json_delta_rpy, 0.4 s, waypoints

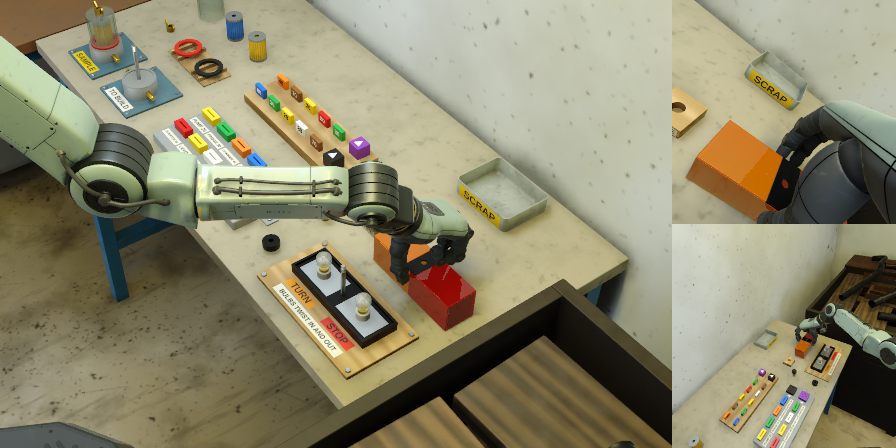R 669 -348 53, 0 0 -100, 100 -5 0, 65, tips 20 16 148, 31 99 150, 8 101 149, -13 48 79. Base. Camera -86 -1099 1182, 44 56 -70, 79 -61 0

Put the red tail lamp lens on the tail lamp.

{"arm": {"position": {"x": -0.2, "y": 0.0, "z": -2.4}, "rotation": {"roll": -0.1, "pitch": -0.1, "yaw": 0.0}, "grip": 0.47, "thumb": {"thumb_x": 0.1, "thumb_y": -0.3, "thumb_z": 0.0}, "index": {"index_x": 0.0, "index_y": -13.2, "index_z": 0.0}, "middle": {"middle_x": 0.0, "middle_y": -13.0, "middle_z": 0.0}, "ring": {"ring_x": 0.0, "ring_y": -0.8, "ring_z": 0.1}}, "base": {"forward": -0.2, "left": 0.0, "turn_left": 0.0}}
